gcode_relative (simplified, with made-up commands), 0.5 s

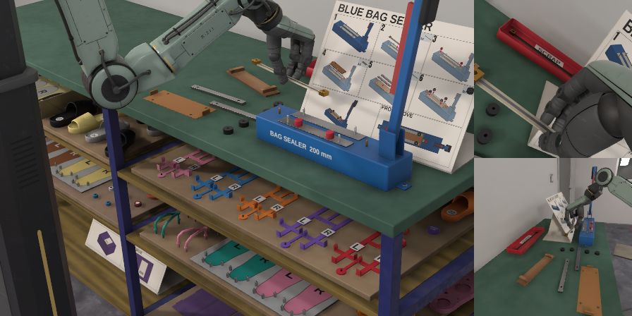R 558 -129 120, 1 0 -100, 100 -10 0, 7, tips 20 42 149, 30 69 150, 8 68 150, -13 51 67. Base. Camera -673 -1318 795, 59 66 -46, 73 -68 -5

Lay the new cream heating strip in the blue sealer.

G91 G1 X-48.6 Y-108.7 Z-8.8 A0.1 B0.1 C3.7 S0.0
